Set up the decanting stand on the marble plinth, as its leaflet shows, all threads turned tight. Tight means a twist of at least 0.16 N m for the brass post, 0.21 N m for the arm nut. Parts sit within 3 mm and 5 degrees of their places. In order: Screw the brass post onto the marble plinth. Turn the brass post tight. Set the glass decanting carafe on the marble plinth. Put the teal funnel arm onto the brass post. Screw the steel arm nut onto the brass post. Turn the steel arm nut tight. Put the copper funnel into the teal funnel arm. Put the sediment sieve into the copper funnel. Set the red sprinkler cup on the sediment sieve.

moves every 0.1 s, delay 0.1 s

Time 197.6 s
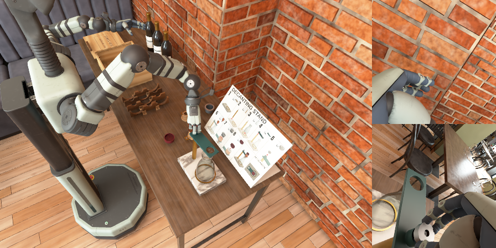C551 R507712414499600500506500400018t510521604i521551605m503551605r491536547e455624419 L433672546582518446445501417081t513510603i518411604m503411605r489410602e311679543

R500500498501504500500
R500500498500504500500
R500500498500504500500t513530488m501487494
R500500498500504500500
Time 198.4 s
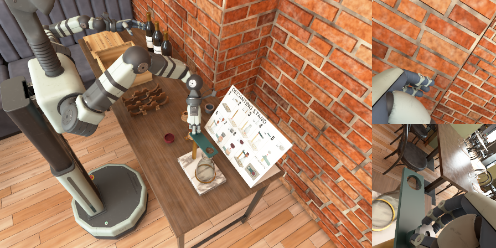C551 R507712414500600500496500400016t521523604i521550605m503552605r491536547e456626420 L433673546582518446445501417081t513510603i518411604m503411605r489410602e311679543

R499500499501504500500t500526489
R499500499501503500500
R499500498500504500500t499526489m500485492
R499500499500506500500
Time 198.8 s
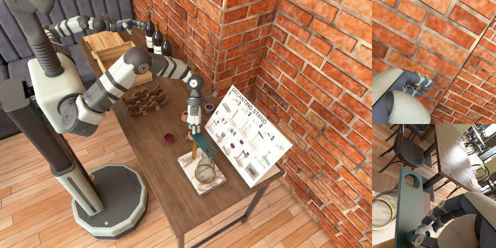C551 R507712414500600500492500400016t520522604i521550605m504552605r491536547e456627420 L433672546582518446445502417081t513510603i518411604m503411605r489410602e311680543

R499500499500508500500
R498500499501509500500
R498500499501510500500t500527489
R498500498501510500500
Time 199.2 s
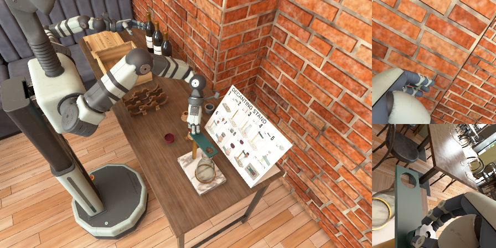C551 R507712414500600500482500402017t518522604i521550604m505553605r491536547e457629422 L433673546582518446445501417081t513510603i518411604m503411605r489410602e311680543

R498500499500509500500
R497500499500507500500t501527489i497488495m499483492
R497500499500505500500
R497500499501504500500
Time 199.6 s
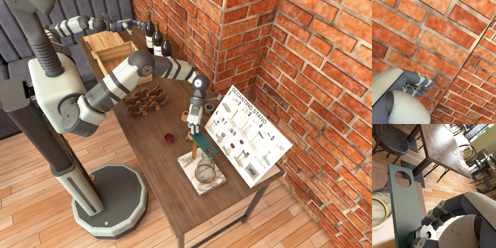C551 R508712413500600499470499405017t515522604i521549604m506554605r491536547e458632423 L433673546582518446445501417081t513510603i518411604m503411605r489410602e311680543

R497500499501504500500
R497500499500504500500
R497500499500503500500
hold
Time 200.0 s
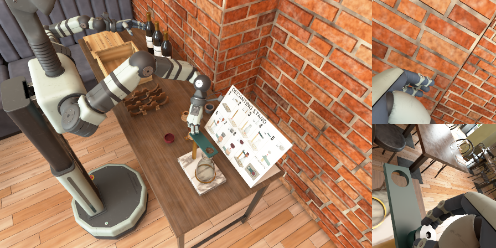C551 R508712413500600500465500406017t514521604i521549604m508553605r491536547e458633424 L433672546582518446445502417081t513510603i518411604m503411605r489410602e311680543

Rt504528489i497490496
hold
hold
R498499499
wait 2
